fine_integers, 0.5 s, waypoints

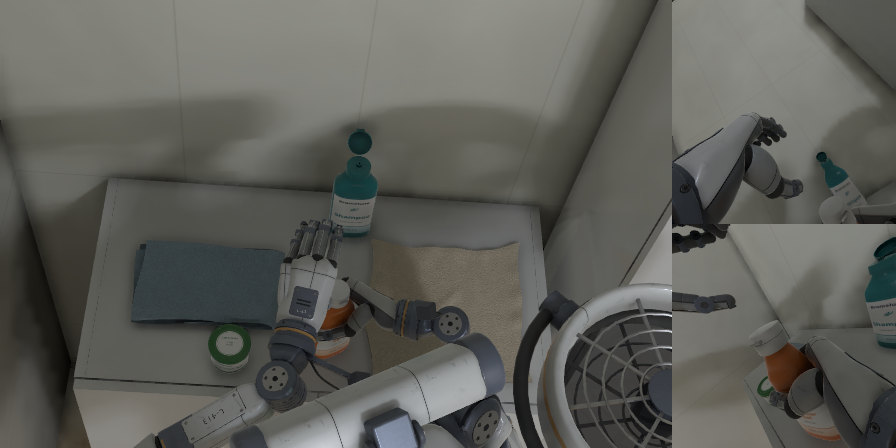R 363 -220 120, 33 88 -33, 94 -29 17, 14, tips 16 22 124, 21 51 125, 4 51 123, -12 53 121, -28 53 110. L 364 -241 296, 48 -72 -50, -28 41 -87, 70, tips 15 -4 124, 21 -89 126, 4 -90 125, -12 -90 122, -28 -91 108. Camera -162 386 1625, 35 -42 -83, -69 -72 8
36336,-21956,12044,-16734,-13982,-13483,1399,1578,2188,12356,2126,5118,12478,433,5056,12340,-1187,5282,12075,-2838,5309,11011,36374,-24121,29571,-7303,23868,-13847,7027,1474,-408,12426,2096,-8907,12566,416,-8963,12529,-1234,-8998,12153,-2796,-9144,10848

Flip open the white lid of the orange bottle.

39336,-23620,12741,-18229,-12817,-14382,0,1569,4033,11977,2031,4148,12098,432,4910,12263,-1184,5276,12077,-2654,4872,10841,33994,-24140,24436,-8922,22763,-13232,6971,1481,-415,12428,2093,-8925,12565,414,-8898,12552,-1238,-8981,12153,-2799,-9111,10858
